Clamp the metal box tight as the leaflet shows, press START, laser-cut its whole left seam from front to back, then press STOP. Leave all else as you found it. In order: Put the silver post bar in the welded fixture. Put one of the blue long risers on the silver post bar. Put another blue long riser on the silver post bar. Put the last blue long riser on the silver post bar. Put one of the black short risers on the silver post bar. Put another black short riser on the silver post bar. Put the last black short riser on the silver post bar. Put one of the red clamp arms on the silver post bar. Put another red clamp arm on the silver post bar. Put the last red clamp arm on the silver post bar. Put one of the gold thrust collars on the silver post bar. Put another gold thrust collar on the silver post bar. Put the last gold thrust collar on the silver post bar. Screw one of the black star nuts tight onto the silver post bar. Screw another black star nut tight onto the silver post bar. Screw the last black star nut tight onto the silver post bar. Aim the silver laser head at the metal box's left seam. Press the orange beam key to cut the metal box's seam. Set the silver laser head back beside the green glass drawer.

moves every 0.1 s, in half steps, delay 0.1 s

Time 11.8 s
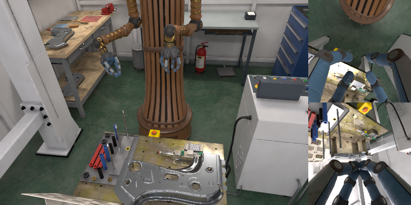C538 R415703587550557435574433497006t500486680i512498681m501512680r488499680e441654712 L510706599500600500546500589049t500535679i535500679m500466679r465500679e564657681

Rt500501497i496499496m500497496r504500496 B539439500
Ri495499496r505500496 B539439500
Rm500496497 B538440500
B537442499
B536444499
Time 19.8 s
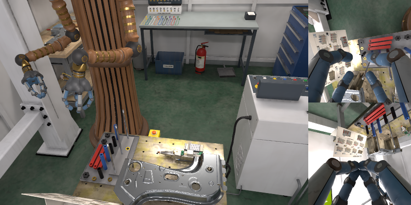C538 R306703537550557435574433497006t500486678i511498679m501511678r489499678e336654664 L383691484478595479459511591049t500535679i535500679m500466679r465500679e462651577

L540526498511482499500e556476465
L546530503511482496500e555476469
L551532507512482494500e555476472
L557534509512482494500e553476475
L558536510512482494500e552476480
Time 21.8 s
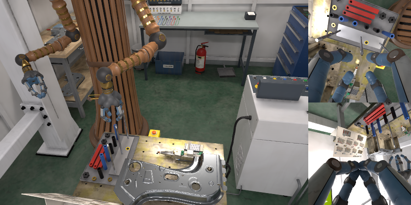C538 R306703537550557435574433497006t500486678i511498679m501511678r489499679e336654664 L426717493500600500423500563049t500535679i535500679m500466679r465500679e497636568

hold
hold
hold
L498498503
Rr504501498
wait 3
R500502503
R500504503e500508497 Le501504496
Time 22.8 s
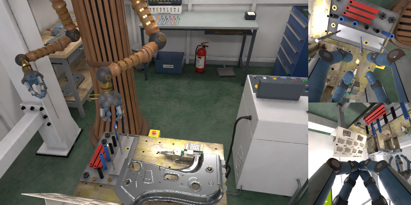C538 R306703537550557435574433497006t500486678i511498679m501511678r489499679e336654664 L425717493500600500423500563049t500535679i535500679m500466679r465500679e496636568

R499508502e500512497
R499512502i495499498e498516496 Le502512497
R500516503e497518498 Le502514497
R500522503e498524499 Le504518495
R499524502e500526497 L499496502e505520494
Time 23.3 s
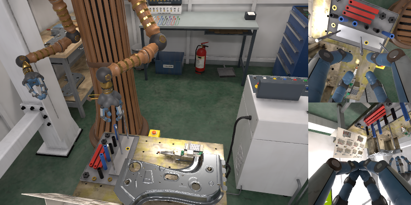C538 R306707537550557435574433497006t500486678i511497679m501511678r489499679e336659664 L425717493500600500423500563049t500535679i535500679m500466679r465500679e497640568

R499526502e500530497 Le505522494
R500530503e500532497 Le506524492
R500532503e498536499 Le505526491
R500534503i496500497e498538499 Le505528491
R499536502e500540497 Le506530489
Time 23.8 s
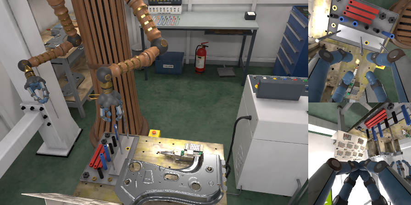C538 R306715537550557435574433497006t500485678i511497679m501511678r489499679e336668664 L425717493500600500423500563049t500535679i535500679m500466679r465500679e499647566

R499540502e498542496 L500498503e506532489
R499542502i496500498e497542498 Le504532488
R500542503e498542499 Le504532488
R500542503m500497498e500542497 Le503532487
R500544503e500542497 Le503532487
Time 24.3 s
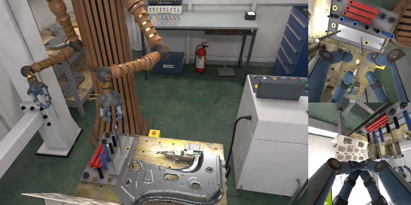C538 R306727537550557435574433497006t500486678i511498679m501511678r489499679e336679664 L425717493500600500423500563049t500535679i535500679m500466679r465500679e501656564

R499544502e498542496 Le503530487
R499542502e498542496 Le503530487
R499542502e500542497 Le501530486
R500542503e498542499 Le502530484
R500542503m499496498e498542499 Le502530484
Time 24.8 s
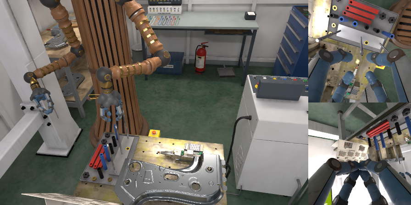C538 R306739537550557435574433497006t500486678i511498679m501511678r489499679e336690663 L425717493500600500423500563049t500535679i535500679m500466679r465500679e502665561

R500540503e500542497 Le502530484
R499536502e500542497 Le502528484
R500534500e498542499 L499500502e501528483
R502532501e498542499 Le501528483
R500528503e498536499 Le501524486
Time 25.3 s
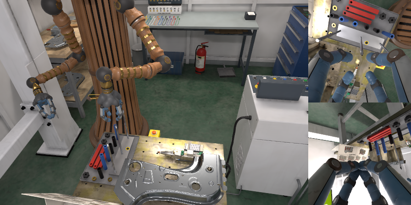C538 R306750537550557435574433497006t500486678i511498679m501511678r489499679e336702664 L425717493500600500423500563049t500535679i535500679m500466679r465500679e503673557

R499524502e500530497 Le500520487
R499522502e498524496 Le500516490
R499520502e500520497 Le499514492
R500516503e500516497 L502500501e501510493
R500512503e498512499 Le499508494
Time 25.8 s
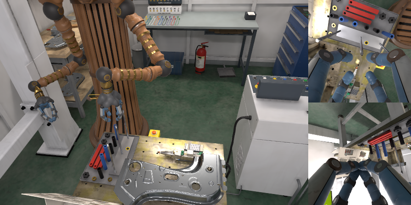C538 R306756537550557435574433497006t500486678i511498679m501511678r489499679e336708664 L425717493500600500423500563049t500535679i535500679m500466679r465500679e503677555

R499508502e497508498
R499504502e498506496
hold
L499500502
hold
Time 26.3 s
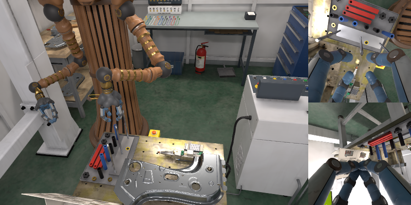C538 R306758537550557435574433497006t500486678i511498679m501511678r489499679e336709664 L425717493500600500423500563049t500535679i535500679m500466679r465500679e503678554

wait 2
R500502500
R500506500
R500510503e498512499 Le499506494
R500512503e498518499 Le502510491
R500516503e500520497 L499496502e500512490
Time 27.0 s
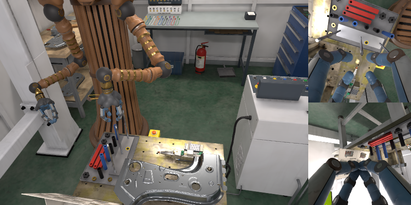C538 R306760537550558435574433497006t500486678i511498679m501511678r489499679e336711664 L425717493500600500423500563049t500535679i535500679m500466679r465500679e503679554

R499518502e500522497 Le499512489
R499524502e500526497 Le499516489
R499526502e498530499 Le500518487
R499530502e498532499 L500498503e501518486
R500532503e500534497 L500498503e505514481
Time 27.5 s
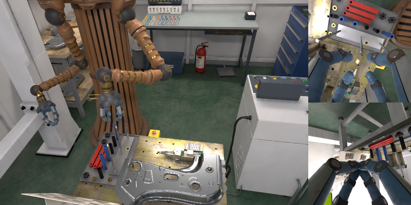C538 R306766537550557435574433497006t500486678i511498679m501511678r489499679e336718664 L425717493500600500423500563049t500535679i535500679m500466679r465500679e503684551

R502536501e500538497 Le510508477
R500538500e498540499 Le513504474
R499538502e497542498 Le513502474
R499540502e500542497 Le513502474
R500542503e500542497 Le511502476
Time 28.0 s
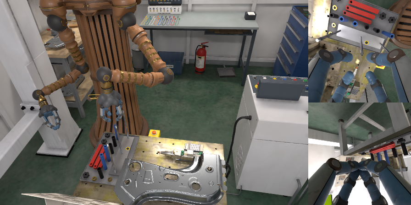C538 R306777537550557435574433497006t500486678i511498679m501511678r489499679e336729664 L425717493500600500423500563049t500535679i535500679m500466679r465500679e507686544

R500544503e498542499 Le513502477
R499544502e498542499 Le510502477
R499544502e498542496 Le509502479
R499544502e500542497 Le509502479
R500544503e500542497 Le508504481
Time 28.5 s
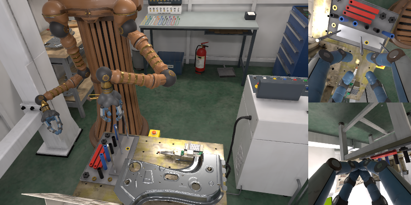C538 R306789537550557435574433497006t500486678i511498679m501511678r489499679e336741663 L425717493500600500423500563049t500535679i535500679m500466679r465500679e510686538

R502542501e500542497 Le506504482
R500540500e498542499 Le506504482
R499538502e498542499 Le505504484
R499538502r505501497e498542499 Le504506485
R499536502e498542499 Le504506485
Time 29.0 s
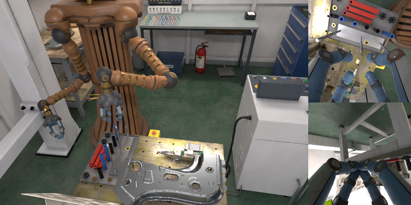C538 R306801537550557435574433497006t500486678i511498679m501511678r489499679e336752664 L425717493500600500423500563049t500535679i535500679m500466679r465500679e512687534

R499532502e500542497 Le502506484
R500528503e501538498 L499500502e503506487
R500526503e498530499 Le502506491
R500522500e498524499 Le501504493
R500520500e498522496 Le502502494
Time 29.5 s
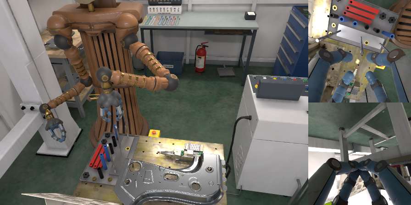C538 R306809537550558435574433497006t500486678i511498679m501511678r490499678e336761664 L425717493500600500423500563049t500535679i535500679m500466679r465500679e512689530

R499516502e500518497
R499512502e500514497
R499508502e498508499 L500500503
Rr504501498e498504499
R500502503
